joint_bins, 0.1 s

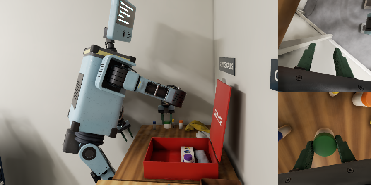R joints 85 8 -87 87 65 -87 19, 442 25 830, 2 1 -100, 85 -52 1, 45. L joints -17 32 -27 132 2 -60 -59, 202 182 707, 36 -21 -91, -91 13 -39, 39. Torso joints 462. Base. Camera -239 -1288 1285, 34 93 -16, 93 -36 -6

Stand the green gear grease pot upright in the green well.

131 136 131 139 131 123 129 98 128 128 128 128 128 128 128 91 128 128 128 128
